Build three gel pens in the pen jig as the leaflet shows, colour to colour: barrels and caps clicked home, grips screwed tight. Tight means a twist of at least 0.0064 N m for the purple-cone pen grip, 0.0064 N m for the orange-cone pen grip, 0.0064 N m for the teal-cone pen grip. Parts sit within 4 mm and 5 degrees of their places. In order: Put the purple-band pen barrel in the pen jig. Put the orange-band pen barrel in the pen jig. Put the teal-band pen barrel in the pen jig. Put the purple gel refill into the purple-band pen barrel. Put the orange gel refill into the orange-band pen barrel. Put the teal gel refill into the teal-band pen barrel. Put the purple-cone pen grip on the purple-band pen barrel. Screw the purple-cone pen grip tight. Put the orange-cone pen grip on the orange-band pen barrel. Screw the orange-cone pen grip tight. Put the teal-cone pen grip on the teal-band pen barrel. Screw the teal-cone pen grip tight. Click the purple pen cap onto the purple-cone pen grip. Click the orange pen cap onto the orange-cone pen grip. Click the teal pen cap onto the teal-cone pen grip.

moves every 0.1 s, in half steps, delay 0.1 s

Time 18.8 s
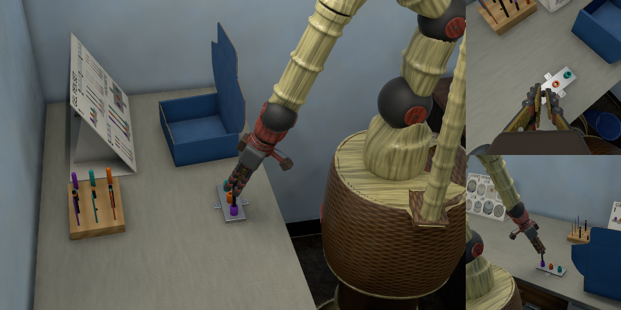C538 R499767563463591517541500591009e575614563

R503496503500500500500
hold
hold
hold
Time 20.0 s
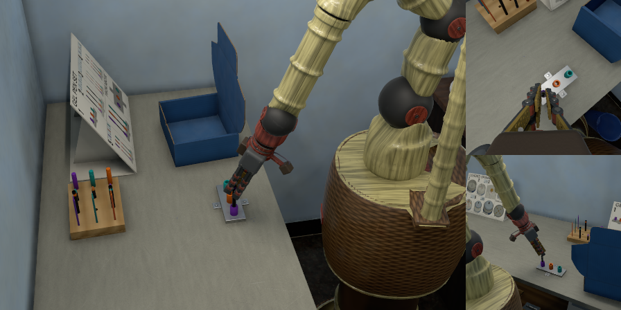C538 R499771563463591517541499591009e574618563

R506524503
hold
R504524504
hold
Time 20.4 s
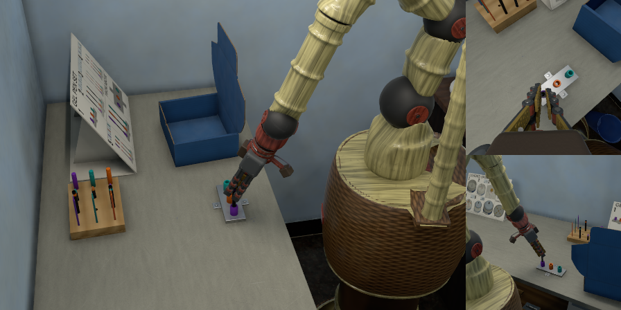C538 R499772563462591518541499591009e574618563

R504522504
R504512504
R504500504
R504496504
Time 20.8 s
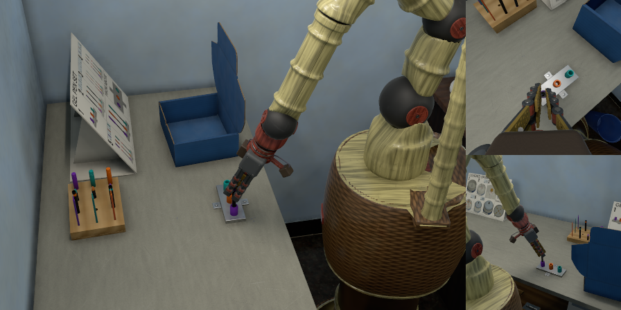C538 R498772563462591518541499591009e574618563

hold
hold
R506498503500500500516
hold
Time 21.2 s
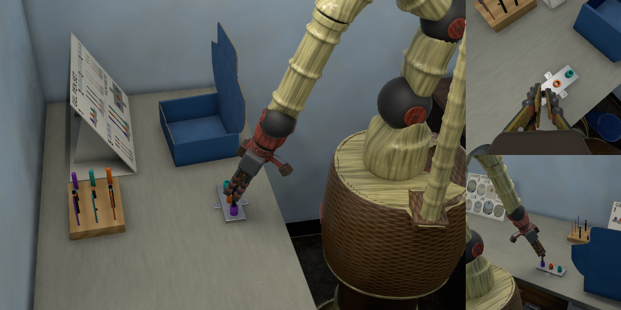C538 R498771563463591517541500591009e575618563

R504500501
hold
hold
hold
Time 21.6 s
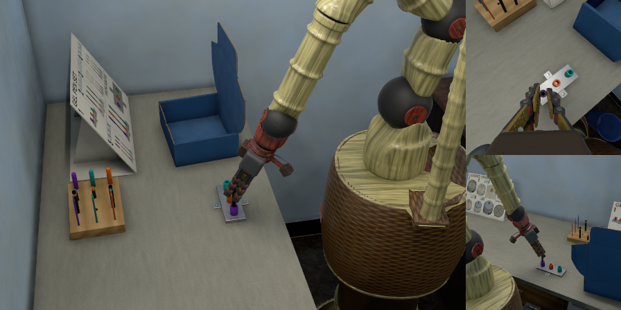C538 R499772563463591517541499591022e574618563

hold
hold
hold
hold
R501478501
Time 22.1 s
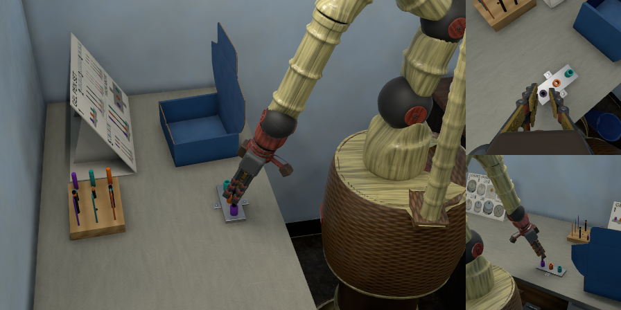C538 R499772563463591517541499591025e574618563

R501458501
R501440501
R499434501
R479424498500498500500
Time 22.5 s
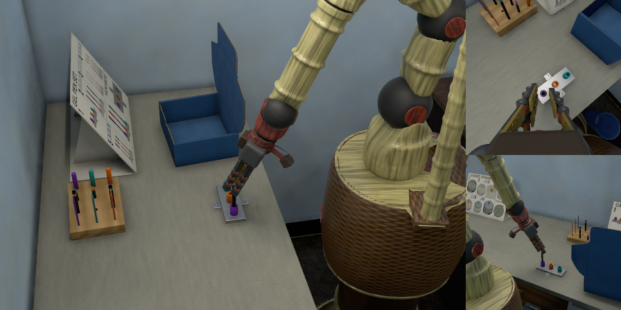C538 R499761563463591517541500591025e578609564

R456422498499494499500
R431426497496492499500
R414436497493490498500
R401446498492488500500
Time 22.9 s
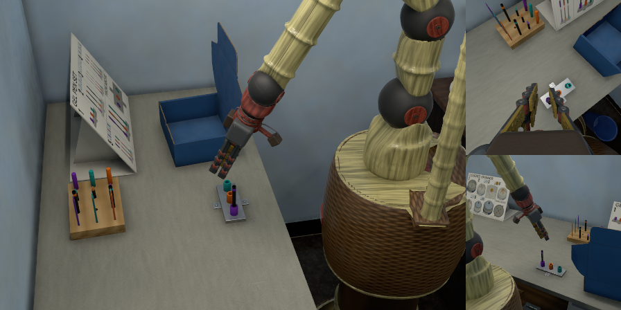C538 R486746562463592512536502593025e575601564

R395456501490488501500
R392466501491488503500
R391472502493488504500
R391478502494486506500
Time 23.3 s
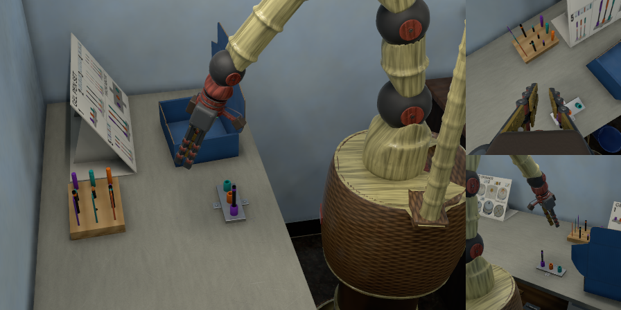C538 R463739561462593503528508596025e564602566

R391484502498486507500
R390490504503486506500
R390492504506486506500
R390496504508486506500
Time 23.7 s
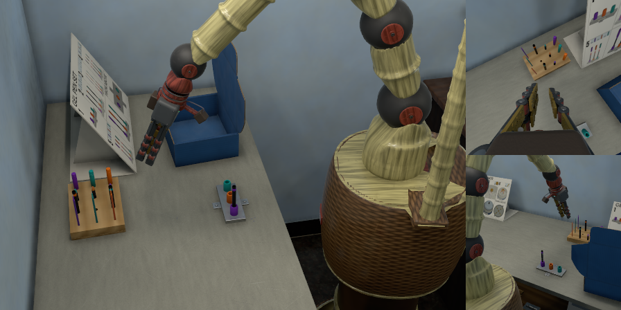C538 R440737561460592500518508598025e549608566

R391500502510486504500
R392504501508484503500
R392510501507482502500
R394520502506484500500
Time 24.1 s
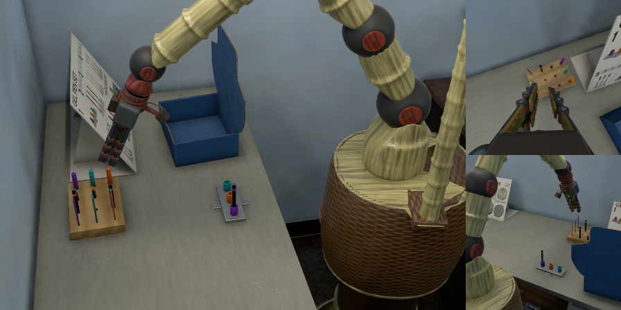C538 R416739560459591501506502600025e533618565

R398530504504484501500
R414542503503486503500
R433548503503490503500
R463544502500494503500
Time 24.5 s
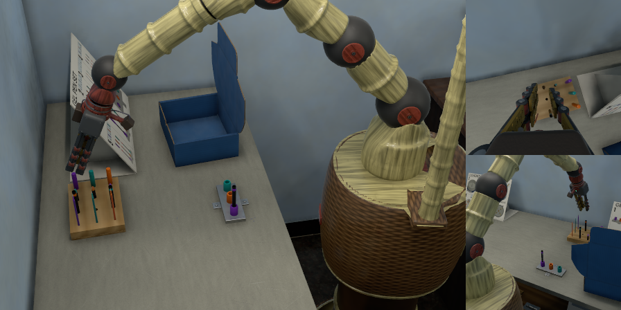C538 R397747560460592499497500600025e518633565

R486532503
R500516503
hold
hold
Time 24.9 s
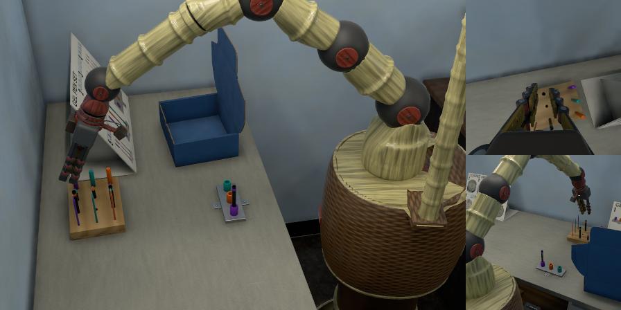C538 R395752560459591498496500600025e515636565

hold
hold
R503498503
R504498501
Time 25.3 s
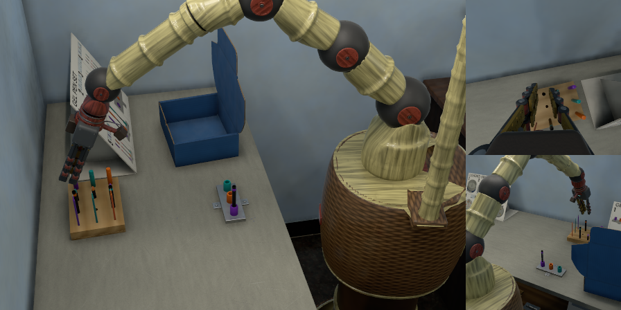C538 R395753560459591498496500600025e515636565

hold
hold
hold
R503514503
R503532503
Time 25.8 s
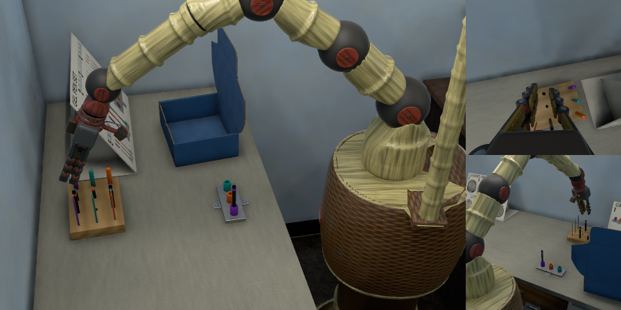C538 R395753560459591498496500600025e514637565

R503550503
R501550501
R504550501
R504544501
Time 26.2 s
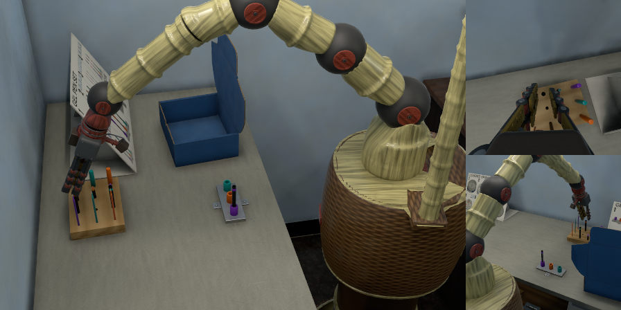C538 R395765560459591498496500600025e511642565

R504538501
R501530501
R501516501
hold
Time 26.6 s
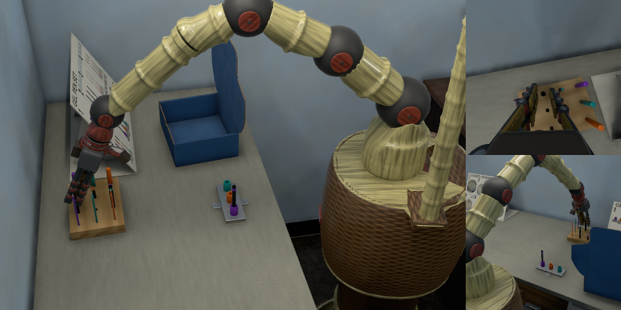C538 R395772560459591498496500600025e508646565

R503494503
R504496501500500500475
hold
R501496501
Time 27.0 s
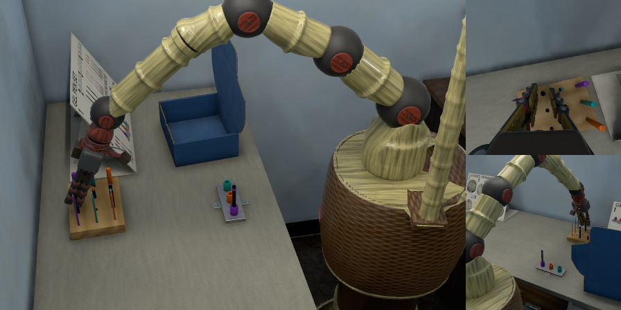C538 R395772560459591498496500600025e508646565

hold
hold
hold
hold
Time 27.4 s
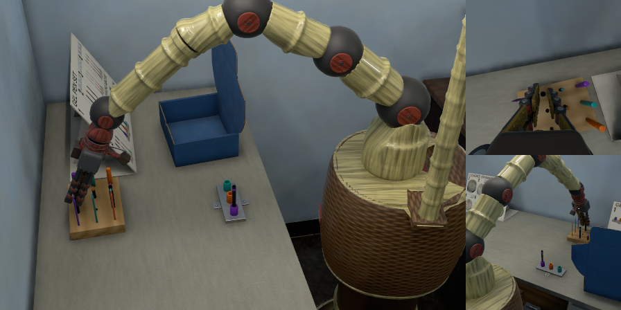C538 R395772560459591498496500600010e508646565

hold
hold
hold
hold
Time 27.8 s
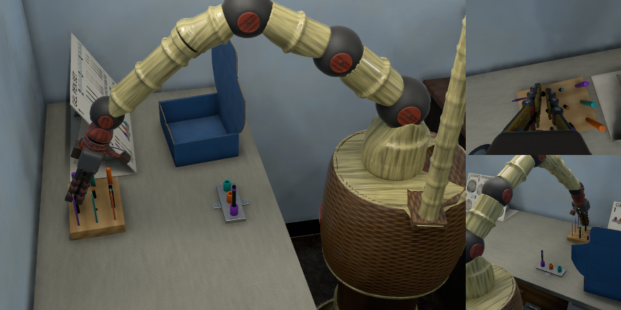C538 R395772560459591498496500600009e508646565

hold
hold
hold
R504494501
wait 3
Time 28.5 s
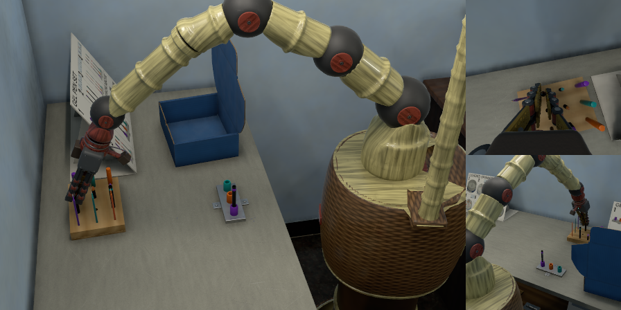C538 R395772560459591498496500600009e508645565

R501480501
R503462503
R507444502
R516438502
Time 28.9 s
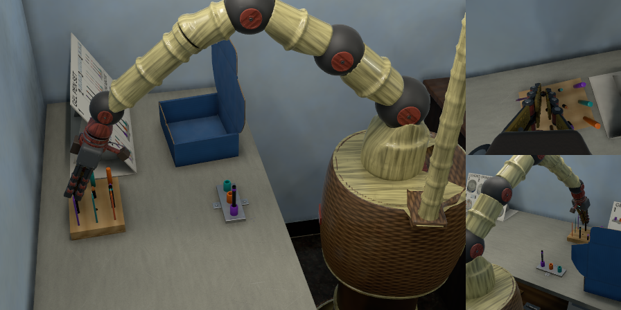C538 R395766560459591498496500600009e511642565

R532426502500496500500
R555420505500494500500
R575420508501494501500
R590426510503492500500
